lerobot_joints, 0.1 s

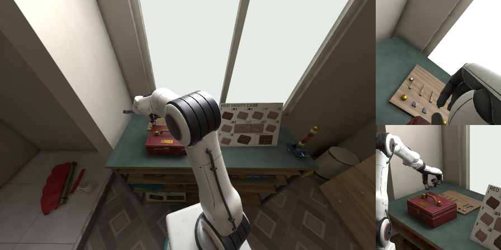R joints -20 22 97 -61 42 62, 734 146 125, 9 -7 -99, 94 -32 11, 4, tips 25 48 154, 25 86 157, 9 62 105, -14 57 93, -31 56 84. Torso joints 496. Base. Camera 21 132 708, 70 -22 -68, -30 -95 0
{"j1.pos": -19.7, "j2.pos": 22.5, "j3.pos": 96.8, "j4.pos": -60.8, "j5.pos": 41.7, "j6.pos": 62.5, "grip.pos": 3, "thumb_x.pos": 24.5, "thumb_y.pos": 48.1, "thumb_z.pos": 154.4, "index_x.pos": 25.4, "index_y.pos": 85.8, "index_z.pos": 157.0, "middle_x.pos": 8.8, "middle_y.pos": 62.0, "middle_z.pos": 105.1, "ring_x.pos": -13.9, "ring_y.pos": 57.2, "ring_z.pos": 93.4, "little_x.pos": -30.6, "little_y.pos": 55.5, "little_z.pos": 84.4, "t1.pos": 495.8, "forward.pos": 0.0, "left.pos": 0.0, "turn_left.pos": 0.0}

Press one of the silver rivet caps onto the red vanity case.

{"j1.pos": -19.2, "j2.pos": 31.8, "j3.pos": 84.3, "j4.pos": -57.8, "j5.pos": 45.3, "j6.pos": 55.6, "grip.pos": 3, "thumb_x.pos": 24.6, "thumb_y.pos": 47.7, "thumb_z.pos": 154.6, "index_x.pos": 25.4, "index_y.pos": 85.4, "index_z.pos": 156.9, "middle_x.pos": 8.7, "middle_y.pos": 62.3, "middle_z.pos": 105.6, "ring_x.pos": -14.0, "ring_y.pos": 57.1, "ring_z.pos": 93.0, "little_x.pos": -30.4, "little_y.pos": 55.6, "little_z.pos": 84.5, "t1.pos": 495.7, "forward.pos": 0.0, "left.pos": 0.0, "turn_left.pos": 0.0}
